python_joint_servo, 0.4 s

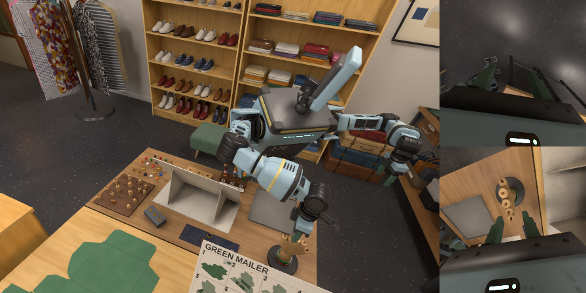R joints 138 35 -112 87 -71 82 -3, 559 -210 1006, -1 1 -100, 77 -64 -1, 40. L joints 136 80 -98 122 99 -98 -70, 389 393 1014, 1 0 -100, 93 -37 1, 71. Torso joints 416. Base. Camera 882 -660 1703, -75 27 -60, 26 96 10
right.servo_j([2.407, 0.604, -1.962, 1.521, -1.233, 1.433, -0.048])
right.gripper.move(0.040)
left.servo_j([2.367, 1.401, -1.707, 2.133, 1.726, -1.708, -1.215])
left.gripper.move(0.071)
torso.move(0.416)
base.move(0.000, 0.000, 0.000)

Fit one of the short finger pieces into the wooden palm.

right.servo_j([2.444, 0.637, -1.972, 1.499, -1.216, 1.472, -0.085])
left.servo_j([2.362, 1.401, -1.712, 2.133, 1.722, -1.702, -1.215])
torso.move(0.418)
